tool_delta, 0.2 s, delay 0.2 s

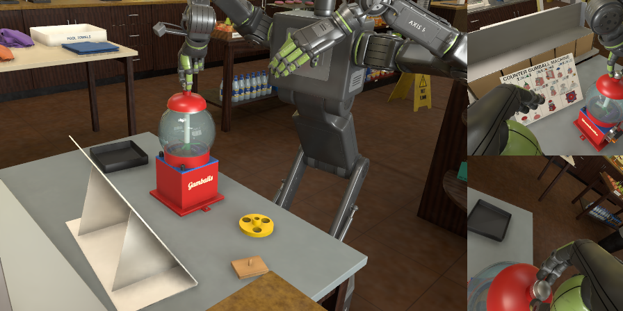R -119 346 1198, 1 100 0, -29 0 96, 25, tips 15 26 124, 23 66 124, 5 67 125, -10 42 58, -22 41 52. L 156 232 1015, -23 86 45, 89 0 46, 96, tips 15 12 123, 21 -106 124, 4 -106 125, -13 -107 122, -28 -104 102. Base. Camera 722, 2 43 90, 100 -5 0

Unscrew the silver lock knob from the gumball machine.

R501500500501500495492t500505500i501498501m501496501r500498508l501498507 L500500500500500500500 B500500500
